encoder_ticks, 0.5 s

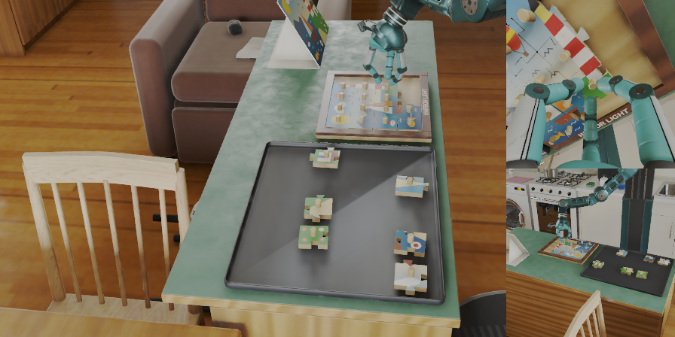R joints 69 41 43 40 -78 95, 333 -464 58, 0 0 -100, -99 -16 0, 23, tips 0 -20 152, 17 10 152, -17 10 152. Torso joints 748. Base. Camera 618 1096 879, 5 -82 -57, -100 0 -7
2834,2518,2536,2506,1162,3130,23,0,-20,152,17,10,152,-17,10,152,748,0,0,2048

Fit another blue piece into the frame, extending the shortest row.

2664,2406,2788,2444,1143,3284,22,0,-19,152,17,10,152,-16,9,152,748,0,0,2048
